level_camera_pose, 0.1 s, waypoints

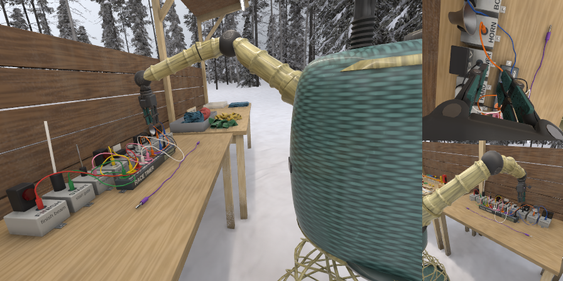R -352 169 1173, 0 99 17, 95 5 -31, 30. Base. Camera 368, -2 26 97, 100 9 0
R412542543500599517595505469030 B500500500

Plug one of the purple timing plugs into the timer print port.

R434545554506590544597506475030
